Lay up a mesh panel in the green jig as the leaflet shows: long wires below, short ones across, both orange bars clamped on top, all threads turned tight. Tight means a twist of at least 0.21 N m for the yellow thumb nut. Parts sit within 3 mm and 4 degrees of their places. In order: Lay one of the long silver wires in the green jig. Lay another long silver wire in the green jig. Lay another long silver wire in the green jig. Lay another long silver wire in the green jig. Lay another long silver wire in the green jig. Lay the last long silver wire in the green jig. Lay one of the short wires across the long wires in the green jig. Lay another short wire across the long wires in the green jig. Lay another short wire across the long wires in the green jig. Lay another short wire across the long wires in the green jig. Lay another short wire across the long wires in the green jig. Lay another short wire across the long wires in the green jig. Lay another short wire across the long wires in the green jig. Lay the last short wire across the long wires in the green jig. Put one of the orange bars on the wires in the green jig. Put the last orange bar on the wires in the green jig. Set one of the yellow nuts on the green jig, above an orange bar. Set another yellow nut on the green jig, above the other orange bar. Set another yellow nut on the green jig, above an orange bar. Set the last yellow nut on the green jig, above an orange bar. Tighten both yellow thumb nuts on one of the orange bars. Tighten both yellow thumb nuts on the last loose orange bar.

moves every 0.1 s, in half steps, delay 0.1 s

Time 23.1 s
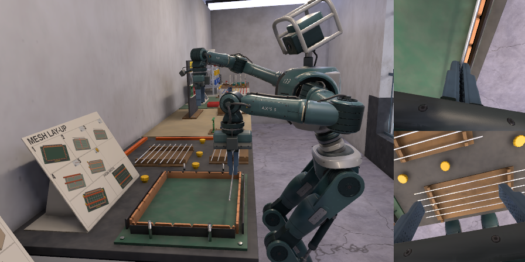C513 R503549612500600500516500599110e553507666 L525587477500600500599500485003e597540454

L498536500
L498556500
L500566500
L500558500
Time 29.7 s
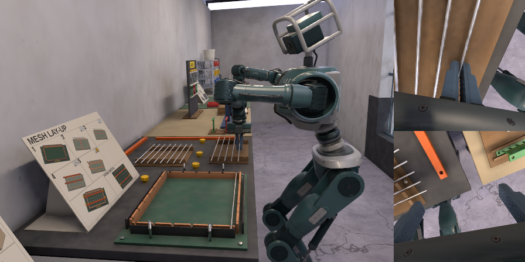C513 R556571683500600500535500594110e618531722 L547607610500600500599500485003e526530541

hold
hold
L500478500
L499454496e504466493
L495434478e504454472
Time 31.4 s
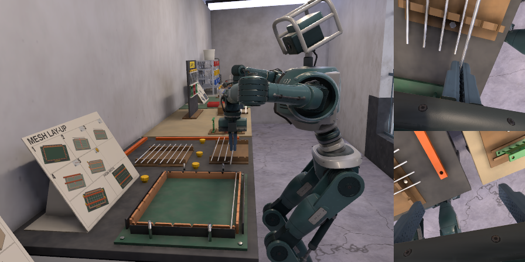C513 R556571683500600500535500594110e618532722 L533593554500600501599500485003e548526478

L474500399e576516430
L475500398
L472500399
L472500399
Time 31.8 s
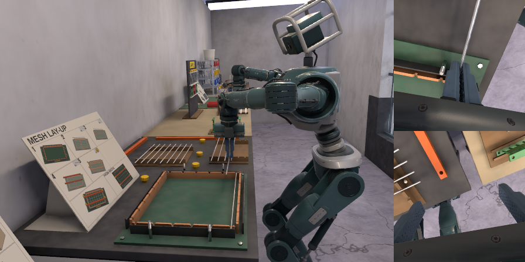C513 R556571683500600500535500594110e618532722 L527593532500600501599500485003e565530464

L472500399
L474500399
L473500397
L473500397
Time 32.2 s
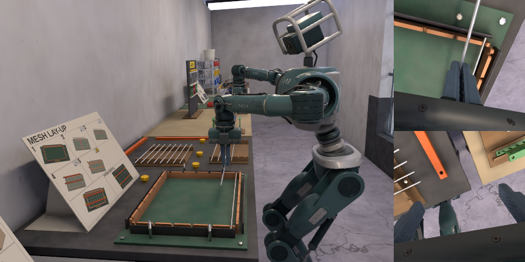C513 R556571683500600500535500594110e618532722 L521593510500600501599500485003e578535458

L472500399
L474500401
L475500404
L481502422500500502500
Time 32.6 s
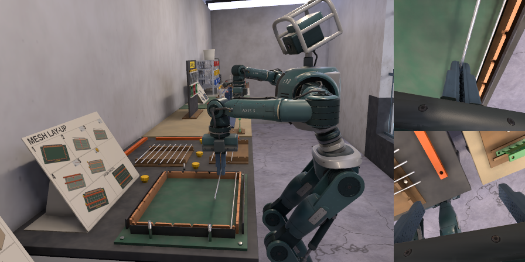C513 R556571683500600500535500594110e618532722 L516593488501600500599499485003e585537456

L486502447
L492500473
L497498493
hold
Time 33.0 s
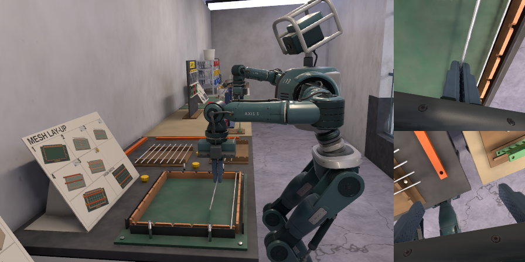C513 R556571683500600500535500594110e618532722 L513593478500600500599500485003e586537456

hold
L500518502
L500538502500500498500
L500546502
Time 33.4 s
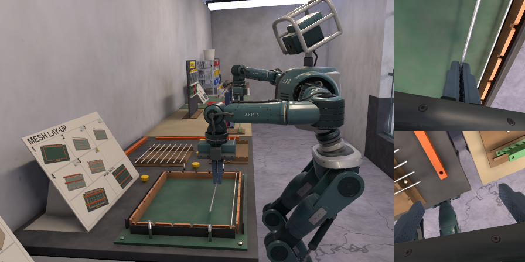C513 R556571683500600500535500594110e618532722 L513597478500600500599500485003e585537456

L500544502
L500534500
L500524500
L500516500
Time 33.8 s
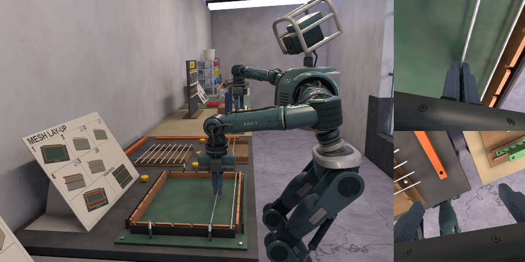C513 R556571683500600500535500594110e618532722 L513605479501600500599499485003e584538456

L500514500
L500510500
L500504500500500500513
hold
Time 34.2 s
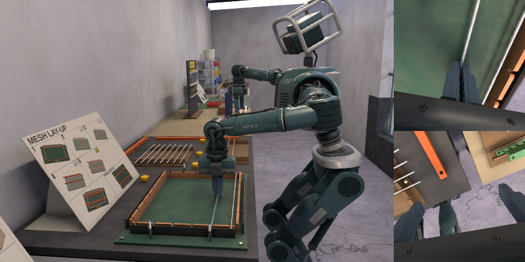C513 R556571683500600500535500594110e618532722 L514607478501600500599499485008e584538456

hold
hold
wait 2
L500476500
L501452504500500500528
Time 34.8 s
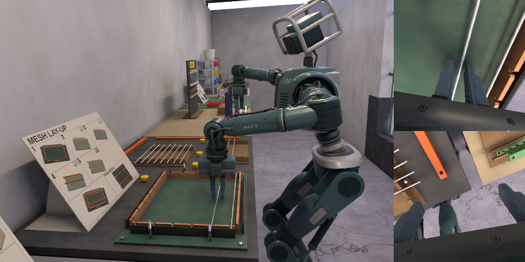C513 R556571683500600500535500594110e618532722 L514606478501600500599499485016e584538456

L505434522
L508428543
L514444571
L519470593
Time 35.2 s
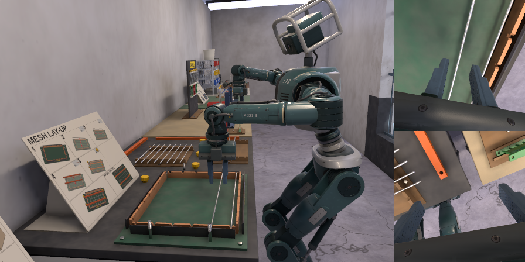C513 R556571683500600500535500594110e618532722 L515592485500600500599500485041e584537456

Re500500498 L521484602e467482511
L521486602e461476516
L521484604500500500500
L521484604
